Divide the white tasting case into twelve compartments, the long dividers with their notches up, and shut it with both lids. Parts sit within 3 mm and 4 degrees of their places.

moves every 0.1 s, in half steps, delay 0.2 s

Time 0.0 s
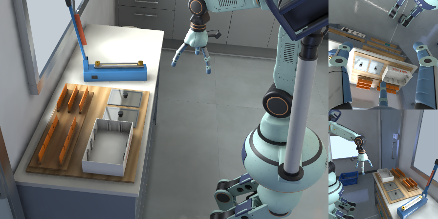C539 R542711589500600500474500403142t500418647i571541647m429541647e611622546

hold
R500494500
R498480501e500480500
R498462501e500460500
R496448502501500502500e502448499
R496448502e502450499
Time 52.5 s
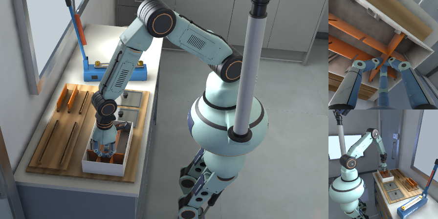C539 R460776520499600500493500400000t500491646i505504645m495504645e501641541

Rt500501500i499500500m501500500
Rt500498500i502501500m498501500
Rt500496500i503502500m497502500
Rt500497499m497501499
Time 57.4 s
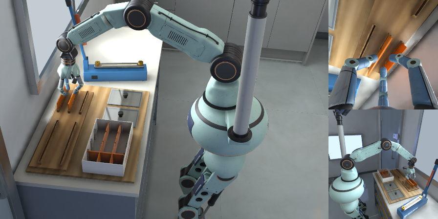C539 R410768605495600500400495507028t500478646i519511646m481511646e485661589

R503526514t500498501i501501501m499501501
R501522506t500503499i496498499m504497499
R502514502t500502501i500500502m500500502
R502508500t500502501m501499502
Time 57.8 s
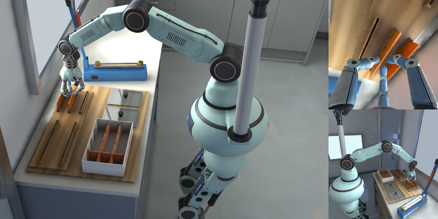C539 R411774609495600500400495507020t500481645i516509645m484509645e484665591

Rt500502502i499499502m501499502
R500502500500502500500t500503501i497498501m503498501
Rt500505500i496498500m504498500
Rt500506500i495497500m505497500
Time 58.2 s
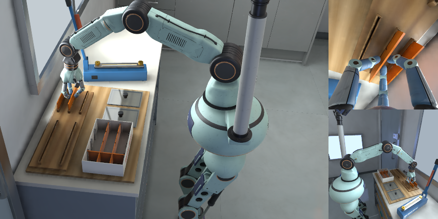C539 R411775609495600500400495507016t500484647i515509647m486508647e484666591

Rt500505500i495497500m505497500
Rt500500499i495497500m505497500
Rt500499499i500500499m506496499
Rt500505498i497497498m504497497
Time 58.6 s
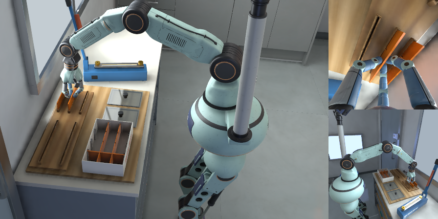C539 R411775609495600500400495508007t500489648i510506647m490506648e484666591

R500496500t500512496i490493494m510493493
R500482500t500520490i479488485m520488484
R498462500500498500500t500527483i471482475m529482474
R498442500502492500500t500527481i471481473m530481472
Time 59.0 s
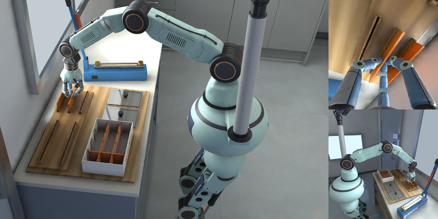C539 R411775609495600500400495508002t500490647i507505646m494505646e485664591

R500430498502486500500i472482474
R506428490502476500500
R512432481502468500500
R524456462502466500500
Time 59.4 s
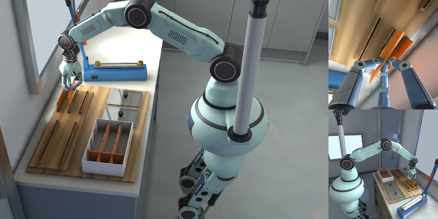C539 R411762608495600501400495500000t500491646i505505645m495505646e488656589

R535480445502466500500
R541494436502464500500i472482474
R542498438502464500500
R540500438502464500500
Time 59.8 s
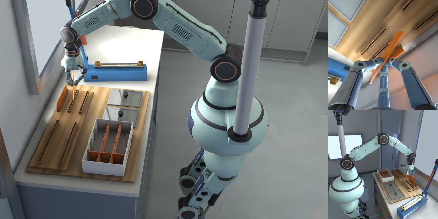C539 R417754599494600501404494474000t500491646i505505645m495505646e493644583

R538498440502466498500
R538498440502466498500
R538500440502464500500
R539500442502464500500
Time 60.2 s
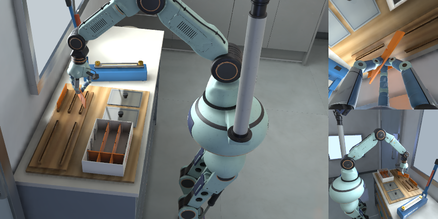C539 R426753586494600501414496449000t500491646i505505645m495505646e498637577

R539500442502466500500
R539500442502466500500
R538500440502464498500
R538500438502464498500
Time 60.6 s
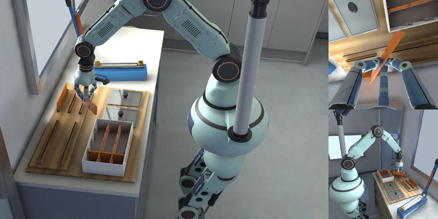C539 R435754573493600501431496428000t500491646i505505645m495505646e503632571

R540500440500466500500
R542498438500466500500
R543498435502464500500
R545500433502464500500
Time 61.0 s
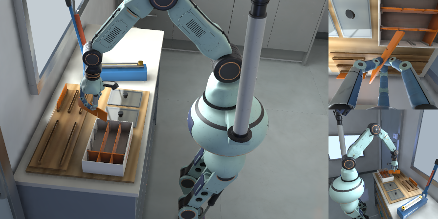C539 R444754560493600501452497412000t500491646i505505645m495505646e507628565

R546500429502466500500
R549500424502466500500
R549502424502468498500
R535514447500478498500
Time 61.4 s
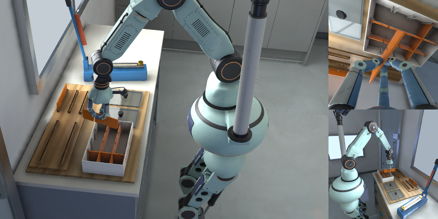C539 R454753545493600501477499403000t500491646i505505645m495505646e512624557

R522526469500488500500
R509526486500494500500
R503518495
R500510500
